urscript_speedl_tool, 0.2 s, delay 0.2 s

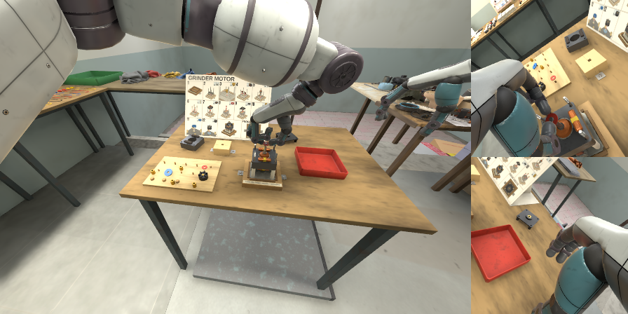R 488 199 424, -1 100 0, -42 0 91, 87, tips 21 4 153, 33 112 155, 9 112 155. L 94 278 417, 0 100 0, 99 0 -13, 5, tips 24 -39 134, 27 -73 135, 8 -55 85. Base. Head 4 38. Camera 418, 0 61 79, 100 0 0

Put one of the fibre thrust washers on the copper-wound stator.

speedl(in_tool([0.000, 0.000, 0.000, 0.00, 0.00, 0.00]), a=5) # right
rq_move(67) # right
set_thumb([0.000, 0.000, 0.000]) # right
set_index([0.000, 0.000, 0.000]) # right
set_middle([0.000, 0.000, 0.000]) # right
speedl(in_tool([-0.001, 0.000, 0.061, 0.00, 0.00, 0.00]), a=5) # left
rq_move(255) # left
set_thumb([0.000, 0.000, 0.000]) # left
set_index([0.000, 0.000, 0.000]) # left
set_middle([0.000, 0.000, 0.000]) # left
set_base([0.000, 0.000, 0.00])
set_head([0.00, 0.00])
